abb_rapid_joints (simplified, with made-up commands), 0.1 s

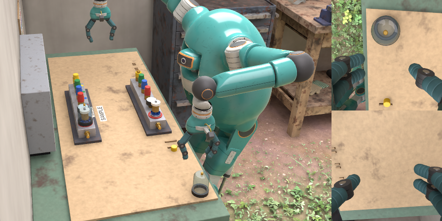R joints 131 92 -107 111 112 -86 48, 421 -336 201, 0 0 -100, 99 -14 0, 74, tips 0 -46 145, 12 45 146, -12 45 147. L joints 89 117 -81 109 -72 80 6, 346 507 134, 0 -1 -100, 99 -11 0, 60, tips 0 39 146, 12 -38 147, -12 -38 147. Torso joints 458. Base. Camera 909 1496 973, -35 -78 -52, -92 39 5
T_ROB_R: MoveAbsJ [130.8,92.2,-106.6,110.5,112.4,-85.9,47.8], v10, fine, tool0;
T_ROB_R: g_MoveTo 73.9;
T_ROB_R: Set_thumb [0.0,-45.9,145.1];
T_ROB_R: Set_index [11.5,44.8,146.3];
T_ROB_R: Set_middle [-11.5,45.4,146.5];
T_ROB_L: MoveAbsJ [89.0,116.5,-80.6,109.2,-72.3,80.4,5.5], v10, fine, tool0;
T_ROB_L: g_MoveTo 60.3;
T_ROB_L: Set_thumb [0.0,39.5,145.7];
T_ROB_L: Set_index [11.5,-37.8,146.7];
T_ROB_L: Set_middle [-11.5,-38.1,146.6];
Set_torso [457.7];
Set_base [0.0,0.0,0.0];

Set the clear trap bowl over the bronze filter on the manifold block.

T_ROB_R: g_MoveTo 74.3;
T_ROB_R: Set_index [11.5,45.4,145.9];
T_ROB_R: Set_middle [-11.5,46.0,146.1];
T_ROB_L: MoveAbsJ [86.7,116.8,-82.0,103.8,-72.2,78.5,-1.0], v300, fine, tool0;
T_ROB_L: g_MoveTo 61.0;
T_ROB_L: Set_thumb [0.0,39.9,145.8];
T_ROB_L: Set_index [11.5,-38.2,146.8];
T_ROB_L: Set_middle [-11.5,-38.4,146.6];
Set_base [0.0,0.2,0.0];
